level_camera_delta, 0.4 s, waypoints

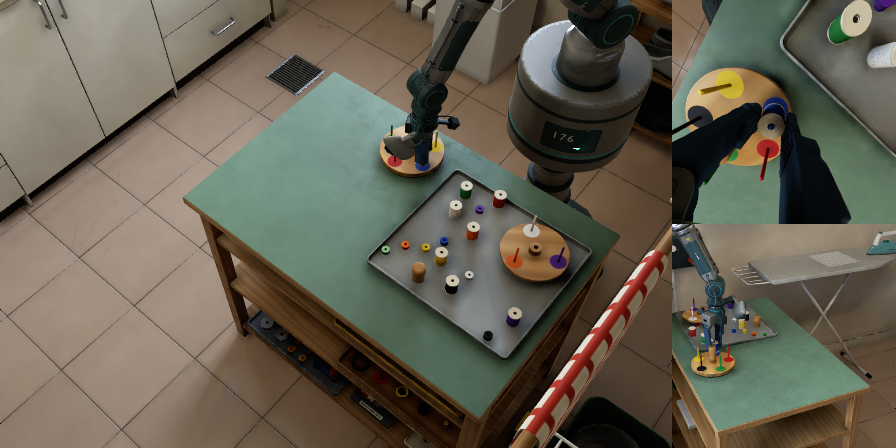R 168 1443 1231, 1 100 1, -31 1 -95, 29. Base. Camera 2331, -3 81 58, 100 4 0

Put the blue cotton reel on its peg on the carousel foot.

R501515500500500500490
